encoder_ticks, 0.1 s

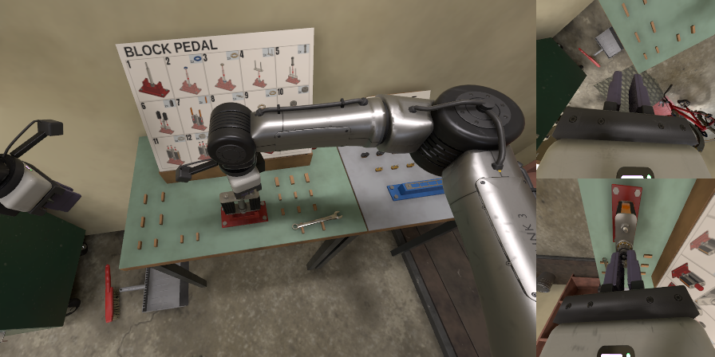R joints 93 16 -95 100 92 -86 -22, 473 9 152, 0 -1 -100, 96 27 0, 9. L joints 108 69 -106 115 96 -79 5, 470 344 202, 13 -11 -98, -65 -76 0, 15. Torso joints 277. Base. Head -8 60. Camera 226 -10 609, 49 -7 -87, -14 -99 0
3103,2232,969,3191,3093,1072,1803,9,3280,2835,846,3359,3136,1153,2105,15,277,0,0,2048,1954,2732

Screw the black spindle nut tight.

3111,2230,958,3198,3099,1085,2153,7,3280,2835,847,3356,3136,1152,2102,15,277,0,0,2048,1954,2732
